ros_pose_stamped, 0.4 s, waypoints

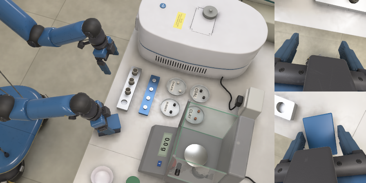R 734 -61 58, 35 21 -91, 51 -86 0, 76. L 649 215 43, 34 0 -94, 0 -100 0, 94. Camera 951 -592 1406, -10 46 -88, 95 30 5
right_pose: {position: {x: 0.7338, y: -0.0614, z: 0.0585}, orientation: {x: -0.943, y: -0.259, z: -0.201, w: 0.055}}
right_gripper: {position: 0.0758}
left_pose: {position: {x: 0.6488, y: 0.2152, z: 0.0431}, orientation: {x: -0.985, y: -0.001, z: -0.173, w: 0.001}}
left_gripper: {position: 0.0940}

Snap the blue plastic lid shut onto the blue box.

right_pose: {position: {x: 0.7281, y: -0.0651, z: 0.1029}, orientation: {x: -0.943, y: -0.259, z: -0.201, w: 0.055}}
left_pose: {position: {x: 0.6488, y: 0.2153, z: 0.0433}, orientation: {x: -0.985, y: -0.001, z: -0.173, w: 0.002}}
